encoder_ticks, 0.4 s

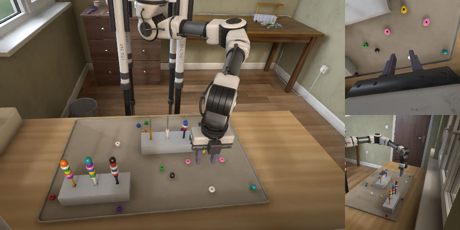R joints -55 98 99 85 -100 -82 -28, 802 136 871, -1 0 -100, 0 100 0, 35. Torso joints 615. Base. Camera 1180 -34 1366, -76 12 -63, 11 99 5
1418,3166,3177,3013,916,1118,1731,35,615,0,0,2048

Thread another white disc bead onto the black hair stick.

1493,3116,3198,2848,939,1129,1816,35,614,0,0,2048
